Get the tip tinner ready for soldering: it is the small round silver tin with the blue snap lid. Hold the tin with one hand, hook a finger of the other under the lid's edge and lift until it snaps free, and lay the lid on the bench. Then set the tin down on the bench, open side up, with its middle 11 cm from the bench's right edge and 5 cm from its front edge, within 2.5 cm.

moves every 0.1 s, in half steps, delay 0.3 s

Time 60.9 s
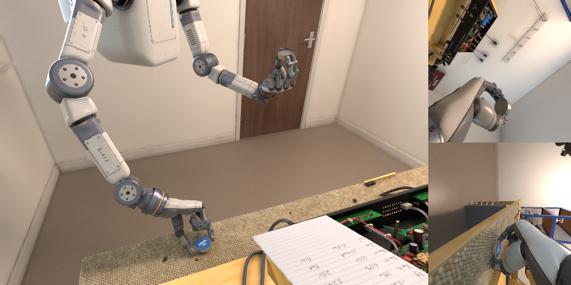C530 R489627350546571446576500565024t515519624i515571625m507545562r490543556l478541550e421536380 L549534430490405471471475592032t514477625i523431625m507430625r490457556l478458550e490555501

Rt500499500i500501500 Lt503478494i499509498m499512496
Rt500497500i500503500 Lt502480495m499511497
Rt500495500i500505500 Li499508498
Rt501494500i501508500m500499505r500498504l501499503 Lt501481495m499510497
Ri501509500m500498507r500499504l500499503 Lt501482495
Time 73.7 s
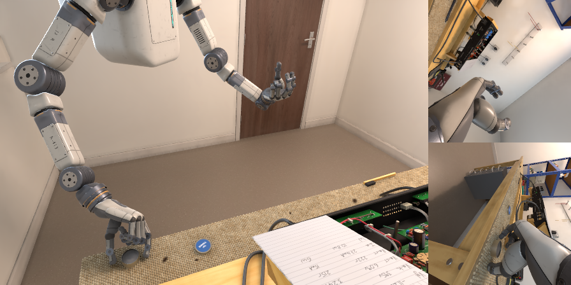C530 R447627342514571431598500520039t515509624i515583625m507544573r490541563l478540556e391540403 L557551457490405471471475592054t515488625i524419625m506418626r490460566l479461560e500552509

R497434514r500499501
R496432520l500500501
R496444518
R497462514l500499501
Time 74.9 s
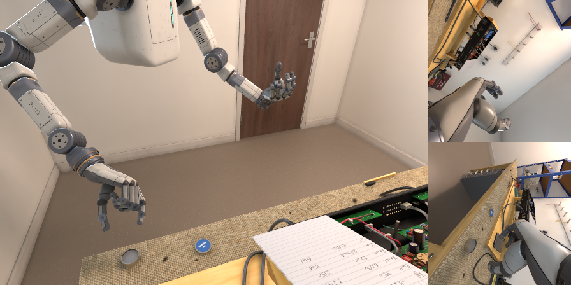C530 R446605347514571431598500520037t515511624i515583625m507544574r490540566l478539560e376525405 L557551457490405471471475592054t515488625i524419625m506418626r490460566l479461560e500552509

hold
hold
hold
hold
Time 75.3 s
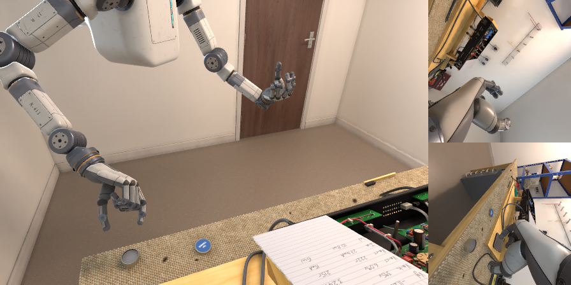C530 R446605347514571431598500520037t515511624i515583625m507544574r490540566l478539560e376525405 L557551457490405471471475592054t515488625i524419625m506418626r490460566l479461560e500552509

done
